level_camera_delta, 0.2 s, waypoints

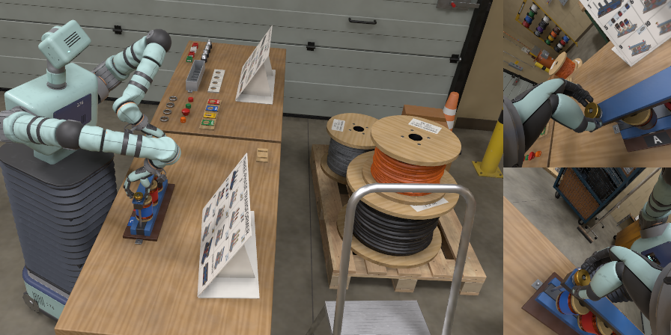R -309 1085 1350, 0 100 0, -100 0 7, 33, tips 13 16 104, 20 62 105, 6 62 105. L -289 1084 1618, 0 100 0, -97 0 -23, 33, tips 13 -16 105, 20 -62 106, 6 -62 105. Base. Camera 2085, 3 58 82, 100 -6 0

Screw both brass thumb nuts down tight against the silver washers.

R499500500500500500486t500509500i500492500m500492500 L500500500500500500488t500494500i500506500m499509500 B500500500
